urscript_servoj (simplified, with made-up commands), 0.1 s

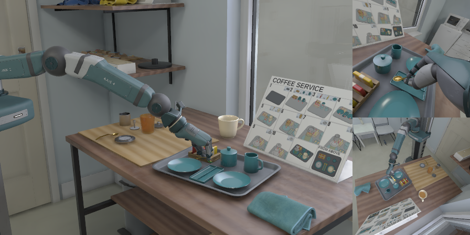R joints -23 73 46 18 36, 795 340 65, 4 40 -92, 100 -10 0, 0, tips 16 37 124, 16 56 126, 6 44 69. Torso joints 623. Base. Camera 1396 -764 586, -52 80 -29, 84 54 -2
servoj([-0.3939, 1.2755, 0.8038, 0.3119, 0.6324])
rq_move(255)
set_thumb([0.016, 0.037, 0.124])
set_index([0.016, 0.056, 0.126])
set_middle([0.006, 0.044, 0.069])
set_torso([0.623])
set_base([0.000, 0.000, 0.0000])

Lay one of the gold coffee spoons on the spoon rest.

servoj([-0.3910, 1.2498, 0.8915, 0.2001, 0.6646])
set_thumb([0.017, 0.041, 0.123])
set_index([0.017, 0.051, 0.125])
